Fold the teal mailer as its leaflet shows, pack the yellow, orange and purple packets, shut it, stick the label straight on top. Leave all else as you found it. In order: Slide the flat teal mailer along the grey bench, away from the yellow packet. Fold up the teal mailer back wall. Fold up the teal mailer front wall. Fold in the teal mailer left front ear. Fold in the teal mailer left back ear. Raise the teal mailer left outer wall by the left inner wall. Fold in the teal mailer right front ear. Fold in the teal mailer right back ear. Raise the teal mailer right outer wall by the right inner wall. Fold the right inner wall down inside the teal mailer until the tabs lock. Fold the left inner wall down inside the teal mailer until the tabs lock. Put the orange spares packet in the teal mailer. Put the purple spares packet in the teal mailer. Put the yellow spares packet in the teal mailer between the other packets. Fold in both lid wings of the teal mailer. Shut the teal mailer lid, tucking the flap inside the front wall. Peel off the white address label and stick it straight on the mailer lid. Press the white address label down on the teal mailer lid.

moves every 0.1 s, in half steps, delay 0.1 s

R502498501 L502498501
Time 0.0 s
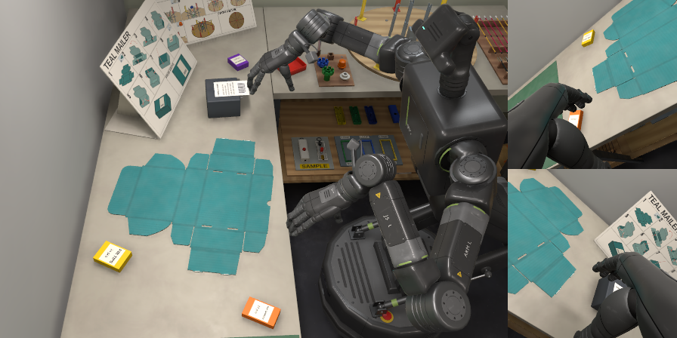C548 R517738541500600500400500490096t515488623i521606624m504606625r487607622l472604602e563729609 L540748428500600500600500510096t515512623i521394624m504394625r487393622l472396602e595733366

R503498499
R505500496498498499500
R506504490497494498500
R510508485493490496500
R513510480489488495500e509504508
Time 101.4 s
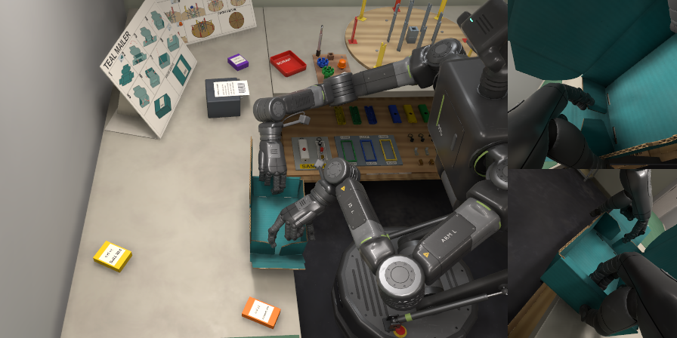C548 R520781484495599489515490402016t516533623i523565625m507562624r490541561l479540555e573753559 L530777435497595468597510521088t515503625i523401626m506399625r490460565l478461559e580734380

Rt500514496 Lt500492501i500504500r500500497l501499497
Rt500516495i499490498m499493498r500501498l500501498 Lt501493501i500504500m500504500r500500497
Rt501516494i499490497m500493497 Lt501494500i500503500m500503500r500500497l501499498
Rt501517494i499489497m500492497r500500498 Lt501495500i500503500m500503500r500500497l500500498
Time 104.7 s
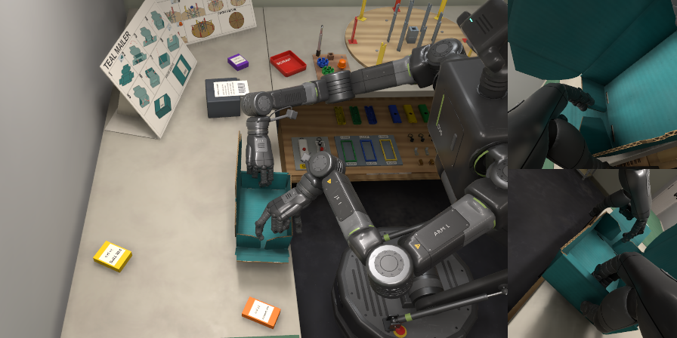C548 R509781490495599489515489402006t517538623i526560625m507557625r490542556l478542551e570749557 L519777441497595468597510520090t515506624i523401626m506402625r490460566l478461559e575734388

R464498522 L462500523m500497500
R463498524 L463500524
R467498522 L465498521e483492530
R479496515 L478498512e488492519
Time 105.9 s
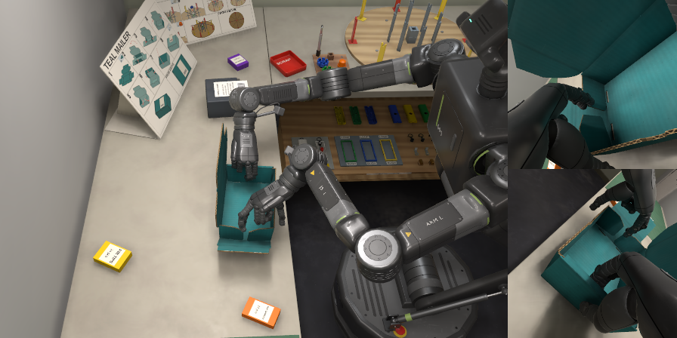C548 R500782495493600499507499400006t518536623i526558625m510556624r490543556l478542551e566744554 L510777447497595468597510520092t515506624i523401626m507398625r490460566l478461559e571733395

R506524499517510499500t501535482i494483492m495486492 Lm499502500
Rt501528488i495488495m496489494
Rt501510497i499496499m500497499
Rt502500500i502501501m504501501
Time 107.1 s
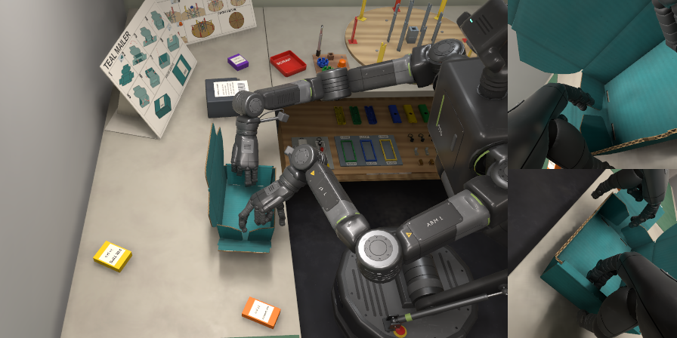C548 R501783495492599507503507400033t516523624i526572625m508570625r490541558l478540555e566744554 L511777446497595468597510520091t515506624i523401626m506400625r490460566l478461559e571733395

R504502505i497502500r499500513
R504490505i499496500m498498500r499500513
R501474506497500493500r499501510l501500502
R499446502494500494500t500502500i500501500m499497499r500501500
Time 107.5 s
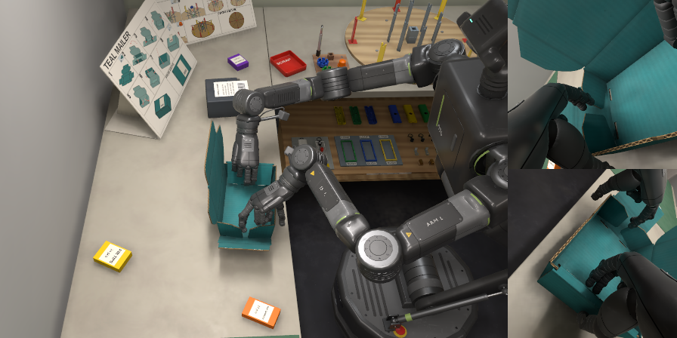C548 R501781495493600506503507400033t515523624i523572625m506570626r489540572l478539559e566743554 L510777447497595468597510520091t515506624i523401626m506400625r490460566l478461559e571733395

R500432500493500493500t501512498i500498500m500494498r501500495l501500499
R501436503493500493500t502520495i499494499m500491497l500500497
R500456522493500493500t501521494i499492498m500490496r500500496l501500497
R502478537494500494500t500518495i500493499m500492498r500500497l501500497
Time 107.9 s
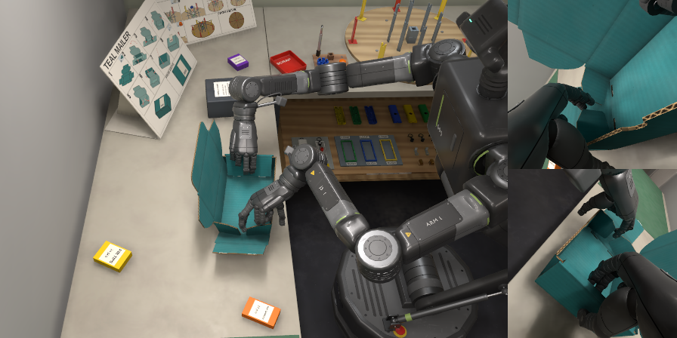C548 R500769497498600501503502400021t517531623i523569625m506565624r490541567l479539557e563738554 L510777446497595468597510520091t515506624i523401626m506400625r490460566l478461559e571733395

R503500533t498508498i500497499m500496499r500500497
R503510514t498502500i500499500m500498500r500500497l500500498
R502516501t497499500i500501500m500499500r500500497l500500498
R502518501t498498500m500500501r500500497l500501498
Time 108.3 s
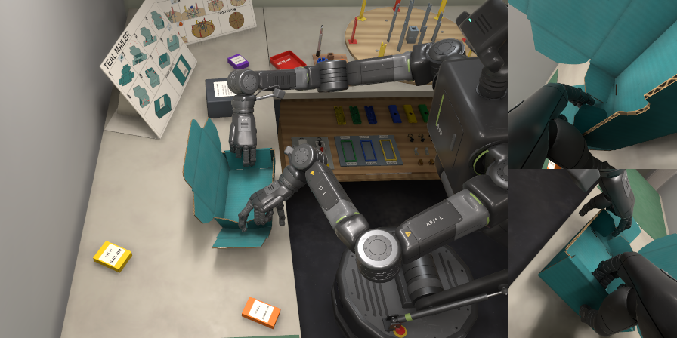C548 R500771501500600500503500400021t516531623i523568624m506565624r490541563l479539554e564739556 L510777447497595468597510520091t515506624i523401626m506400625r490460566l478461559e571733395

R502520501t498498500i501502500r500500497
R502520504t499500500l500501500
R503518502i500501501r500501499l500500501
R502516501r500501501l500500502
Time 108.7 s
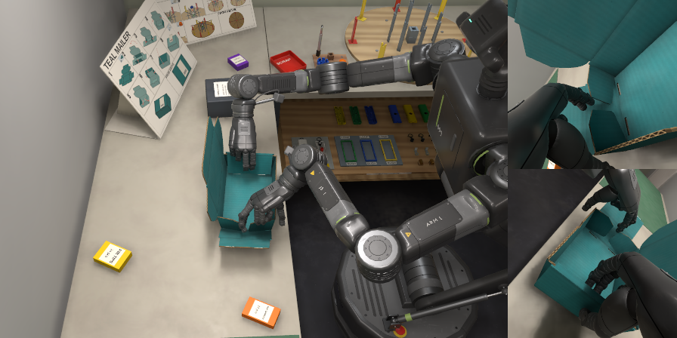C548 R501775501500600500503500400026t514527624i524570625m506566625r490541561l479540554e565741557 L510777447497595468597510520091t515506624i523401626m506400625r490460566l478461559e571733395

R502510501t500501500r500500502l500500503
R503500499m500499500
R503478499r500499502
R503458499l500499502e492476502
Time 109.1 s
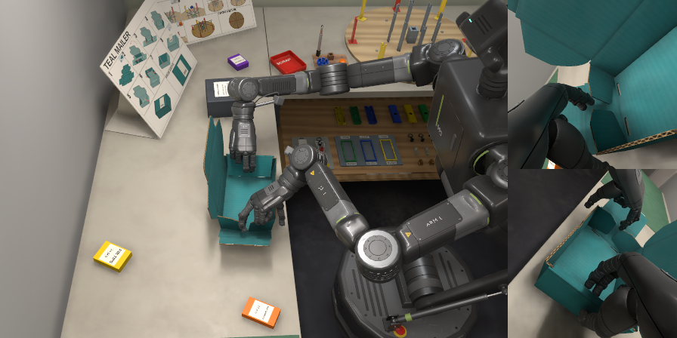C548 R501776501500600500503500400026t514527624i523570625m506566626r490541563l479540556e565741557 L510777447497595468597510520091t515506624i523401626m506400625r490460566l478461559e571733395

R501444498e489470502
R503448499t501501500i500501500m500499499r500500501
R503466499
hold
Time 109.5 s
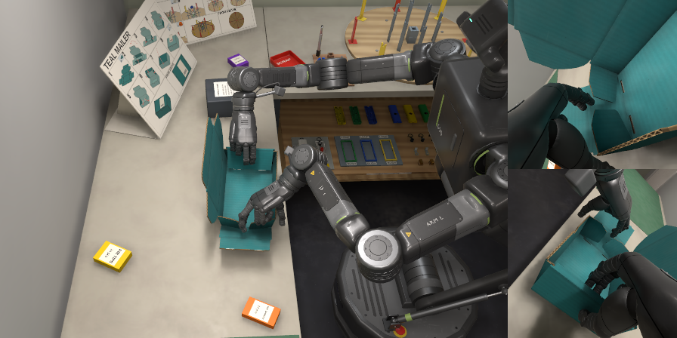C548 R501766501499600500503500400028t515526624i523571626m506567626r490540564l478539558e564736557 L510777447497595468597510520091t515506624i523401626m506400625r490460566l478461559e571733395

hold
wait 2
Rt500502500
R504498498
hold
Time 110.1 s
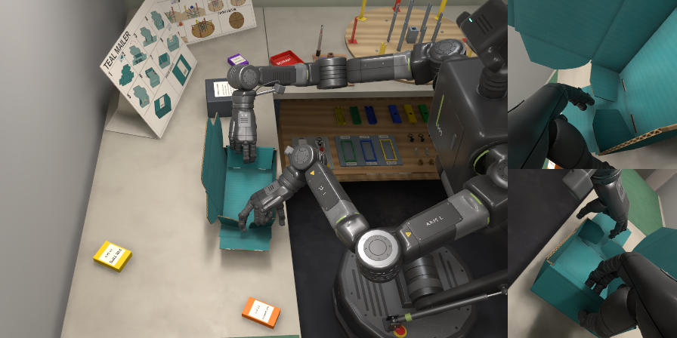C548 R501766501500600500503500400029t515525625i523571626m506567626r490540564l478539558e564736557 L510777447497595468597510520091t515506624i523401626m506400625r490460566l478461559e571733395

hold
hold
R501510506496500500500 L502482501501504503500t500505499i500495499m500495500
R502522511491500499500 L502468504498506506500t500506499i500494499m500494500
R502530516490502501500 L503460509499508509500
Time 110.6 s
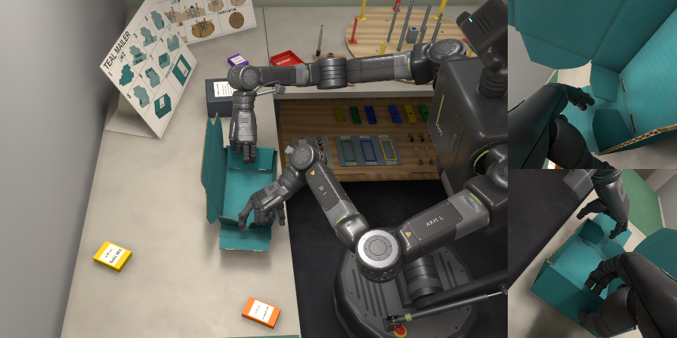C548 R501768502500600498503498400029t515525625i523571626m506567626r490540564l478539558e565738558 L510775447495595468598511519096t515509624i523398625m506398625r490460566l478461559e571732395

R502530516489500502500 L504462517499508509500
R503530514490500501500 L501468524499510509500
R504530512488500500500 L500478533499510509500
R502530511490500501500 L500490538499508509500
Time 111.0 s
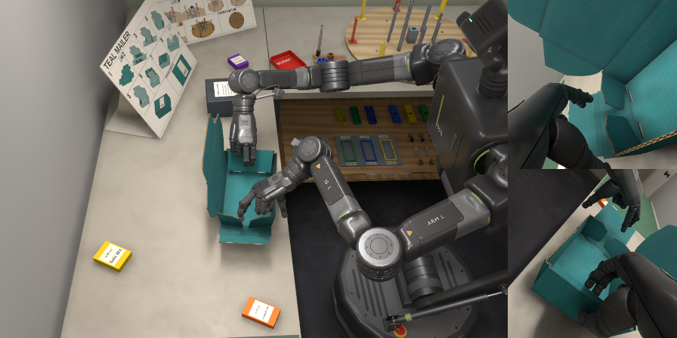C548 R501774504499600491503491400029t515525625i523571626m506567626r490540564l478539558e567743560 L510768451488594468598517513096t515512623i523395624m506394625r490460566l478461559e570730396

R503530509490500501500 L500498538500508507500
R501518506 L501500524500506504500
hold
Rr500500501
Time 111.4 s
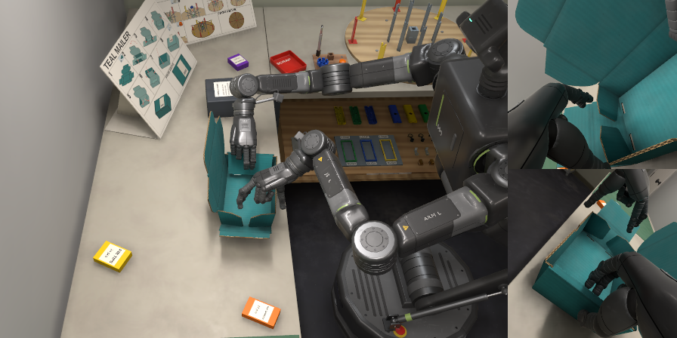C548 R501779506499599485503485401028t515526625i523571626m506567625r490540564l478539558e569745561 L510768457482593468597521508096t515512623i523395624m506394625r490460566l478461559e569731399

hold
hold
hold
R504504498505504503500t500501500 L495514497500498504500e501502503
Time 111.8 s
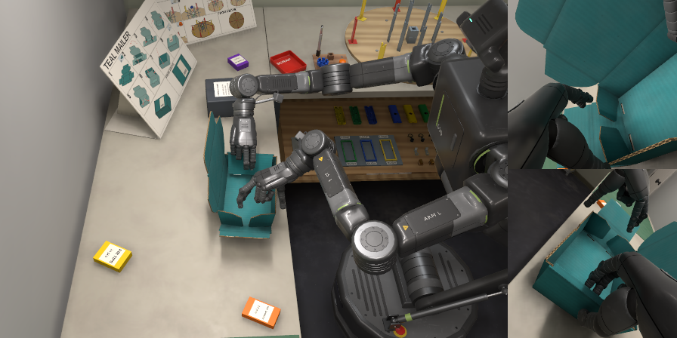C548 R501779506499599485503485401027t515526625i523571626m506567625r490540565l478539558e569745561 L510768457482593468597521508096t515512623i523395624m506394625r490460566l478461559e569731399

R508506495511506509500m500499500 L488530497500496504500e500508507
R509510494514508511500i500499500 L479532499501496498500
R508510495513508509500i500497500m500501500r500500501l500500502 L476524501502498489500t500498501i500503501m500503500
R507508497511506505500i500495500 L482514503501500487500t500495502i500502501m500502501
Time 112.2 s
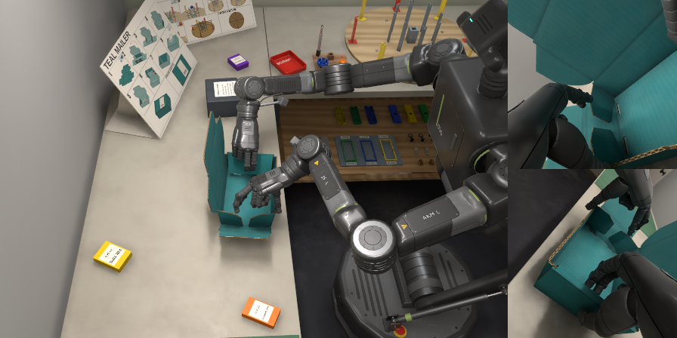C548 R501781505492599493499493400028t515526625i523570626m506567625r490540565l478539559e571747563 L506774456484593468597520510096t514513623i523395625m506395625r490460566l478461559e568732401

R504506500509502504500t501508498i500497499m500497499l501500501 L492512505501502487500t501486504i500506502m500506501r500500498l501500498
R503504502509500501500t502520494i499493498m500491497r500500498l501501498 L498510503502502489500t502474505i500511503m500512501r500500497
R502502504507500500500t504532488i499487496m499485495r500500497 L501512503501502491500t502481504i500508502m500509501l501500497
R503500502501498498500t505539482i498482494m499483492l501500497 Lt503491502m500505500r500500497
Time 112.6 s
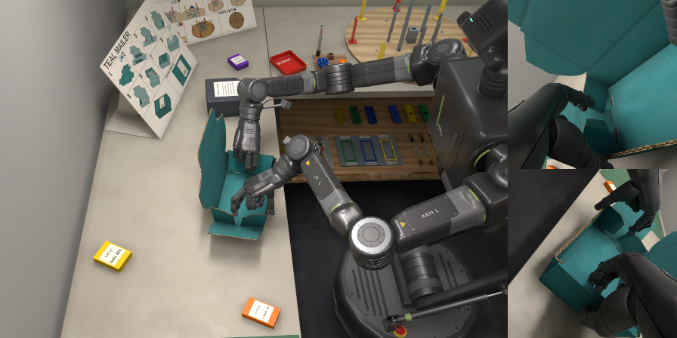C548 R502782506491600499498499400020t516531624i523567625m506564624r490541564l479540558e571747564 L505776457492595469599512509072t514493627i523406628m506405627r490460563l479460557e568732403

R503498502496498500500t503536482i498482494m499484492r500500497l500500498 Lt501499500i500501499m500501499r500500497l500500498
R502496504494498498500t503537482i498482493m500483492l500500498 L503498499500500500500t502498500i500500499m500502499l500500498
R502494504491498499500t503535483r500500497l500500498 Lt501496500i500500499m500503500r500499498l500500498
R502494504491498499500t502535483i499481493r500500497l500500498 Lt501498500i500498499r500499497l500499498
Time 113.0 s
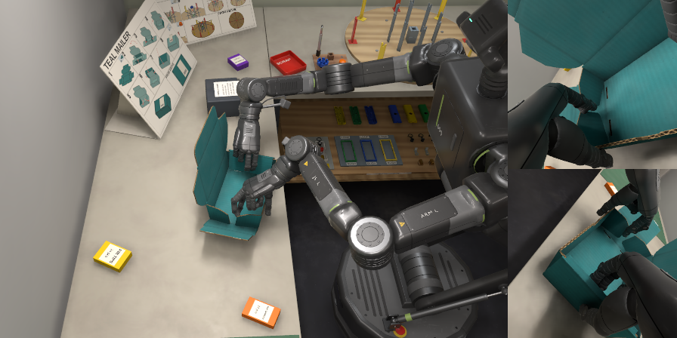C548 R502781507492600496499496400015t517534623i523566625m507563624r490541561l479540555e571747564 L505777458493595469599511509066t515490627i523412629m506407626r491460560l479460555e568732403

R502496504491498499500m498482491l500501498 Lt500504499i501495498m500499500l500499498
R502496504492496497500t501533483r500501497l500501498 Lt500507499i501493498m500497500r499499498l500499498
R503496502492496497500 Lt500508498i501492497m500496499
R502494501t502533484r499501498l500501498 Lt500507499
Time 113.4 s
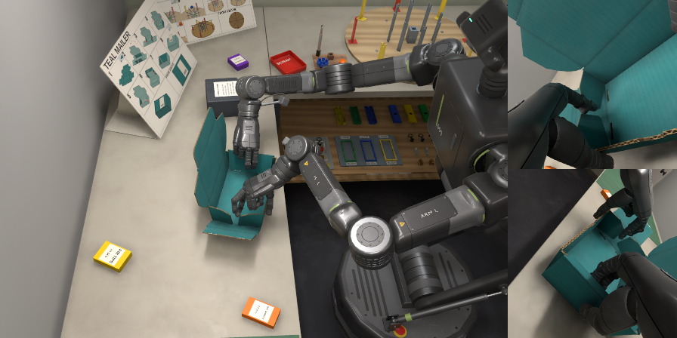C548 R502781507493599490501490400015t516535623i524566625m506563625r490542558l479541553e571748565 L505777458492595468599511509074t515496626i523408628m506405626r490459558l478459552e568732403

R503496499 Lt500513497i500491497m500494499r500501509l501502507
R503496499 Lt500512498m500495500
Rr500501499 Lt500510497r500501507l500501506
Lt500502500i500499500
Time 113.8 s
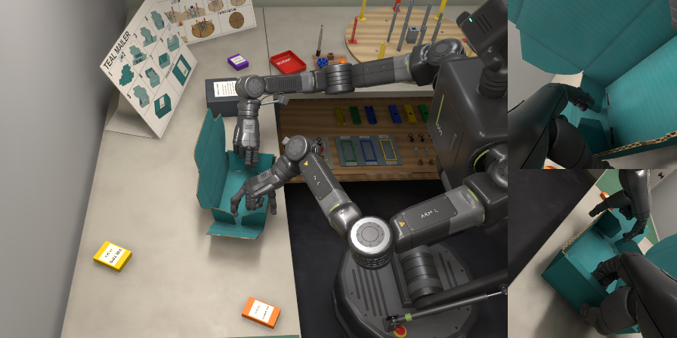C548 R502781507493599489501489401015t516535623i524566625m506563625r490542557l478542552e572748565 L505777457492595468599511509094t515510624i523400625m506401625r490460566l479461559e568732403

Lt500498501
Lt500496501m500498500
L499486497499502497500t500499500i500498500m500496500
L499464494501506491500m500495500
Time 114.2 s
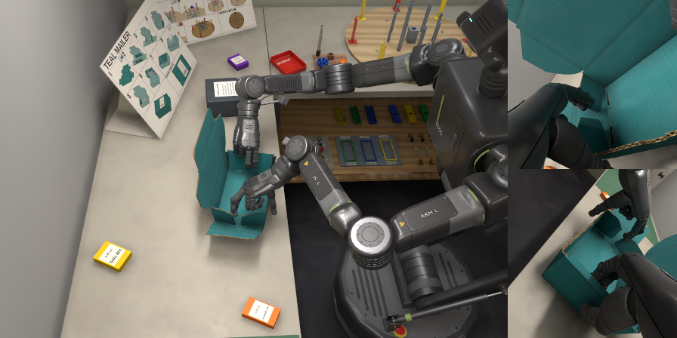C548 R502781507493599489501490401015t516535623i524566625m506563625r490543556l478542551e572748565 L505776457493595468599510508092t515507624i524399625m506400625r490460566l478461559e568732403

R501496498502502501500t501517494i498490497m500490496 L492452495500508488500t500504499i500496499m500493499
R500494493502506501500t501500500i500501500m500499500 L481458497501510491500
R499492490504510500500t501499500m500501500 L468474501499508490500t500503499i500497499m500497500
R499492490504512500500t501499500i500502500m500501500 L458492502500506486500m500500501
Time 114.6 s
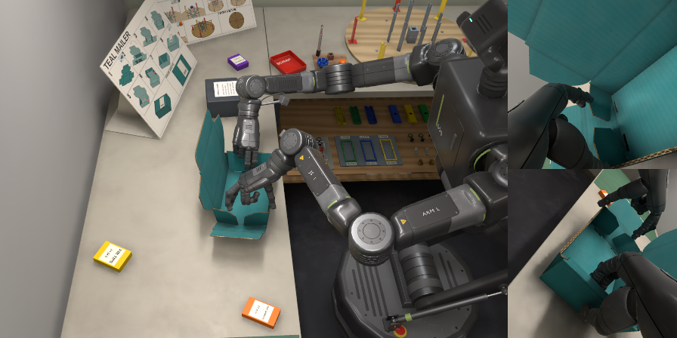C548 R502780506493599491497491400020t515531624i524568625m506565625r490543556l478542551e572748565 L501769457498595469600503502096t515511623i524395624m506393625r490460566l478461559e566727403

R497492493504510500500t500500499i500502500m500501499 L463504505500504481500
R499494497 L484514502499504480500m500501500
R501494498500502500500 L502514501499504480500
Rt501503499 L513512499497502482500
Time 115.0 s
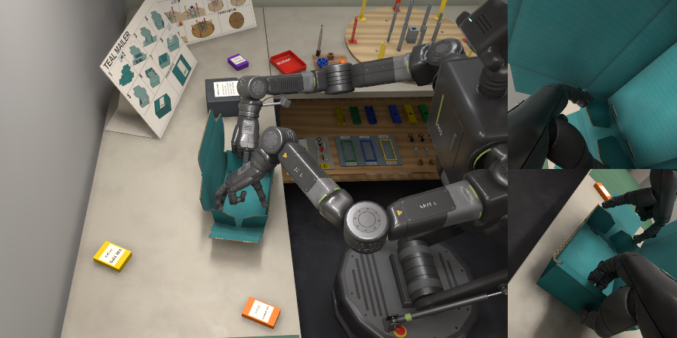C548 R501780506492599493493493401024t515529623i524570625m506567625r490543556l478542551e572748565 L497770458510594468599489500096t515512623i524394624m505393625r490460566l478461559e564726410

Rt500497501i500499500m500501500r500497510l501497508 L514514497497502486500
R501500498t500499501m500499500
Rt500504500i499497500m500496499r500499506l500499505 L507514497m503502501
Rt501511498i499494499m500494498r500501498l500501498 L507512497502500494500m504501502
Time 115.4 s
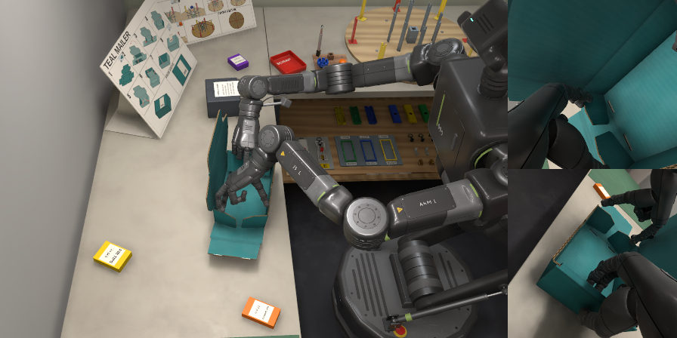C548 R501780506492599493493493401025t515528624i524570625m506568625r490540565l479539559e572748565 L498770458513593466599486499096t515512623i524394624m504393624r490460566l478461559e564725411

Rr500500497l501500497 Lm504501502
Rt501507498i500496499m500496499r500500497l501501497 Lm505501502
Rt500503499i500499500m500498500r500500497l501501498
Rt500501500m500499500l500501498
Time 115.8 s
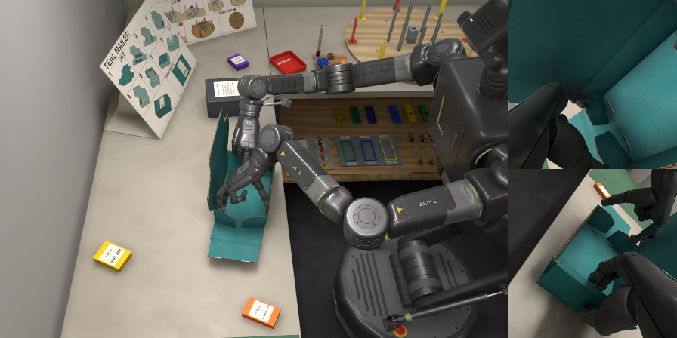C548 R501780506493599493492493401019t515531623i523567625m506565625r490541561l479540555e572748565 L498770458513593467599485499096t515512623i524394624m506394625r490460566l478461559e564725411

Rt499500500i500501500r500501498 L506512494
Rr500501500
Rt499500500m500500501l500500501 Lm502499501
Rr500500502l500500502
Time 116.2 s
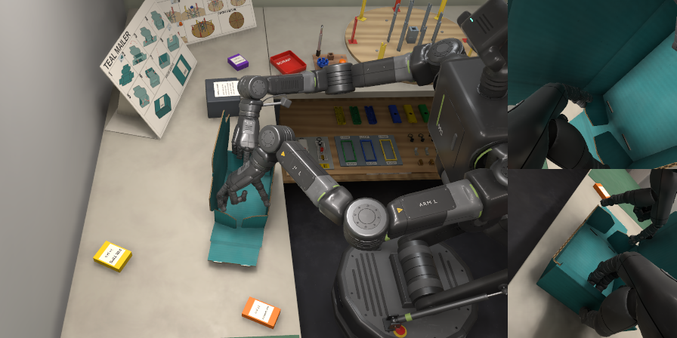C548 R501780506492599493493493401022t515530624i523568625m506566625r490541560l479540554e572748565 L498771458513593467599485498096t515512623i524394624m507395625r490460566l478461559e564726410

hold
Rm500500499r500499502l501499502 Lm501498501
Rt501500500r500499502 Lm501497500
Rl500499502
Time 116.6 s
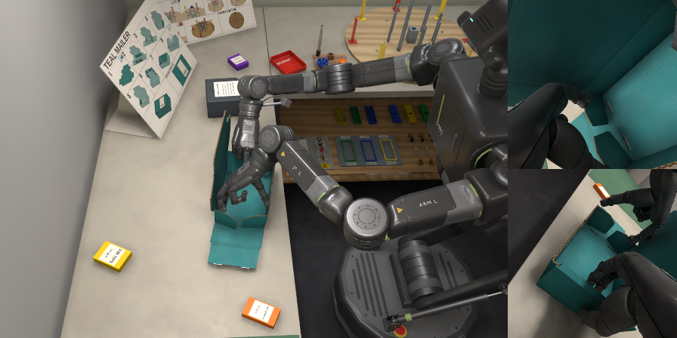C548 R501780506492599493493493401023t515529624i523568625m506566625r490540562l479539556e572748565 L498771458513593467599485498096t515512623i524394624m507396626r490460566l478461559e564726410

Lm501496500
Rm500499500r500500501l500500501
Lm500496500
Lm500495500
Rr500500501
hold
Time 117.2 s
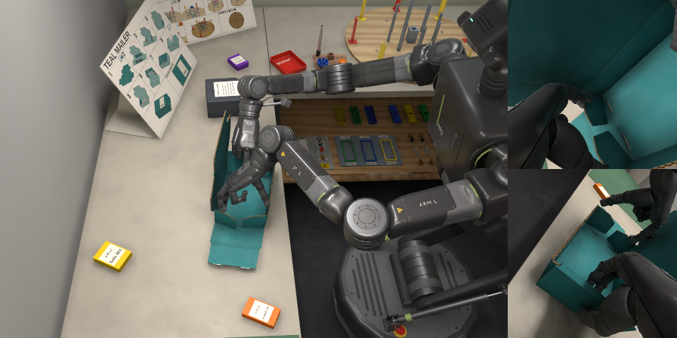C548 R501780506492599493493493401024t515529624i524568625m506567625r490540564l479539558e571748565 L498771458514593467599485498096t515512623i524394624m506395626r490460566l478461559e564726410

Rl500500501 Lm501495500
hold
hold
Lm501494499
hold
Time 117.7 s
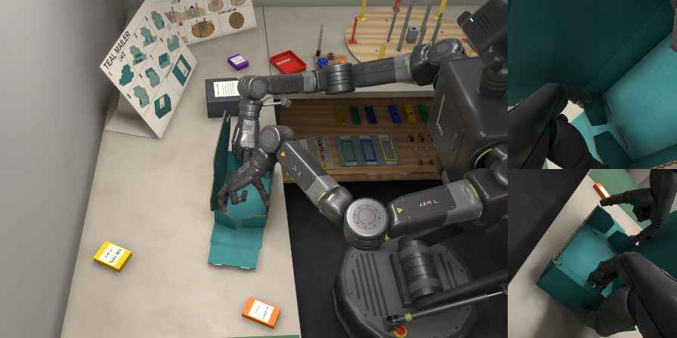C548 R501780506492599493493493401024t515529624i524568625m506567625r490540565l478539559e571748565 L498771458514593467599485498096t515512623i524394624m506395626r490460566l478461559e564726410

hold
hold
hold
hold
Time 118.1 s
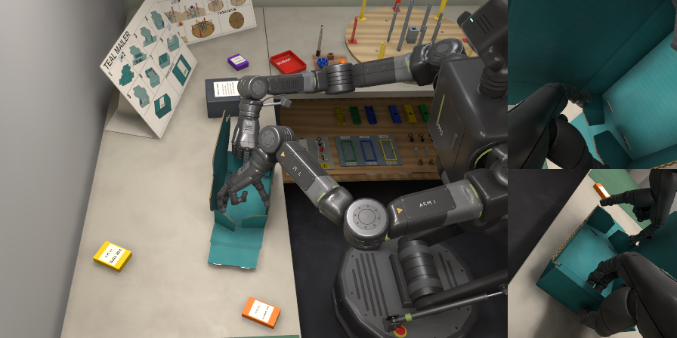C548 R501780506492599493493493401024t515529624i524568625m506567625r490540565l478539559e571748565 L498771458514593467599485499096t515512623i524394624m505393625r490460566l478461559e564726410

Lm503496500
hold
hold
hold
Lm503497500
hold
Lm504497500
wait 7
L504510498m503498500
hold
Lm504498501
hold
hold
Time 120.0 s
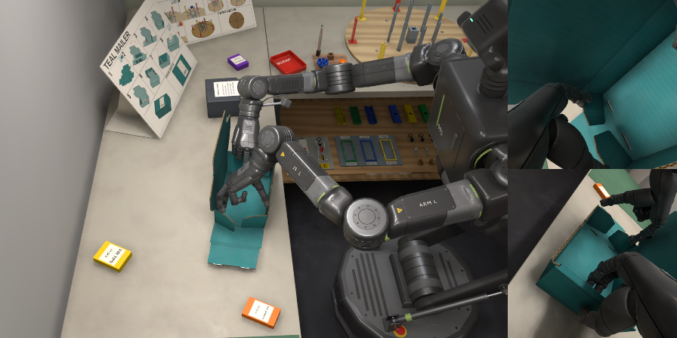C548 R501780506492599493493493401024t515528624i524568625m506567625r490540565l478539559e572748565 L498771458514593467599485499096t515512623i524394624m506394626r490460566l478461559e564726410

hold
Lm503497500
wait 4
Lm503496499
hold
hold
hold
Ri500500501
hold
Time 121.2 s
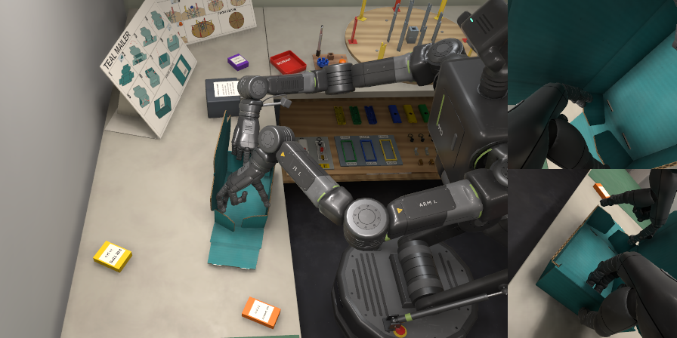C548 R501780506492599493493493401024t515528624i524569625m506567625r490540565l478539559e572748565 L498771458514593467599485499096t515512623i524394624m506394625r490460566l478461559e564726410

hold
Ri500499499
hold
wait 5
Lm503497500
